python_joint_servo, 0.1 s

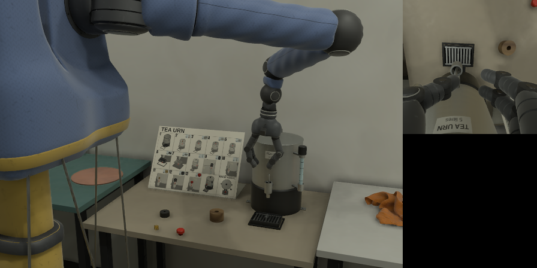R joints 80 49 -101 95 -68 -4 38, 752 -330 239, -1 9 -100, -12 99 9, 32, tips 0 -28 177, 15 27 178, -15 26 178. Torso joints 922. Base. Camera -775 -906 779, 85 46 -26, 48 -88 -1
arm.servo_j([1.404, 0.863, -1.769, 1.667, -1.195, -0.074, 0.663])
arm.gripper.move(0.032)
arm.move_thumb(0.000, -0.028, 0.177)
arm.move_index(0.015, 0.027, 0.178)
arm.move_middle(-0.015, 0.026, 0.178)
torso.move(0.922)
base.move(0.000, 0.000, 0.000)

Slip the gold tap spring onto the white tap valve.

arm.servo_j([1.387, 0.834, -1.789, 1.731, -1.183, -0.113, 0.741])
arm.gripper.move(0.033)
torso.move(0.923)
